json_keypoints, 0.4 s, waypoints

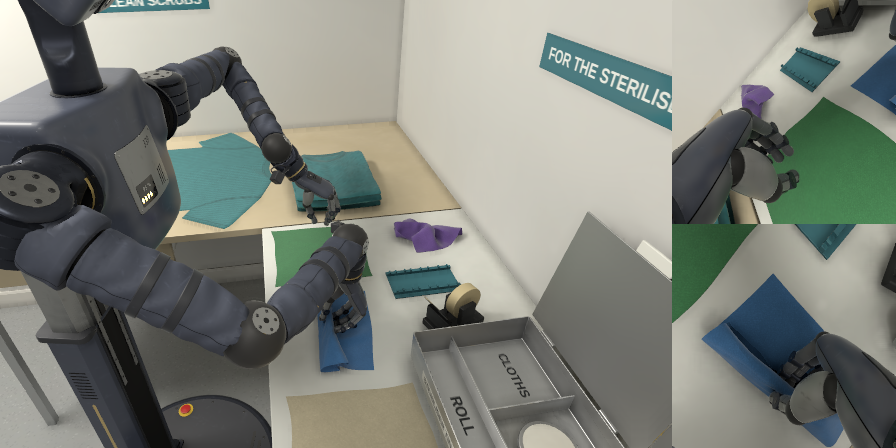R 425 51 872, -61 -18 -77, 74 22 -64, 7, tips 15 34 124, 21 55 126, 4 56 125, -13 58 121, -27 51 110. L 385 317 963, 0 0 -100, -100 2 0, 17, tips 15 -31 124, 21 -62 125, 4 -63 125, -13 -63 121, -27 -65 109. Base. Camera 496 -663 1611, -6 83 -56, 100 6 -1
{"right": {"points": [498.8, 72.6, 964.8, 415.4, 48.2, 880.9, 435.1, 54.0, 863.9], "thumb": [15.2, 33.7, 124.1], "index": [20.5, 55.0, 125.6], "middle": [4.3, 55.6, 125.4], "ring": [-12.8, 58.0, 121.0], "little": [-27.5, 50.8, 109.6]}, "left": {"points": [384.7, 316.3, 1083.2, 366.4, 317.1, 963.2, 403.1, 316.2, 963.2], "thumb": [14.9, -30.7, 124.3], "index": [21.1, -62.4, 125.1], "middle": [3.9, -62.5, 125.1], "ring": [-12.8, -62.8, 121.3], "little": [-27.3, -65.2, 109.3]}, "base": [0.0, 0.0, 0.000]}

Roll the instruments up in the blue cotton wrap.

{"right": {"points": [479.4, 67.6, 964.5, 398.1, 43.8, 878.9, 413.1, 48.2, 865.8], "thumb": [16.0, 45.7, 119.8], "index": [20.1, 46.2, 122.5], "middle": [4.5, 51.3, 123.4], "ring": [-12.6, 57.0, 121.5], "little": [-27.3, 50.5, 109.5]}, "left": {"points": [386.3, 316.8, 1083.2, 366.4, 317.2, 963.4, 403.0, 316.4, 963.0], "thumb": [15.3, -31.5, 124.0], "index": [21.0, -62.6, 124.8], "middle": [4.0, -61.9, 125.3], "ring": [-12.8, -62.9, 121.3], "little": [-27.6, -64.7, 109.4]}, "base": [0.3, 0.0, 0.000]}
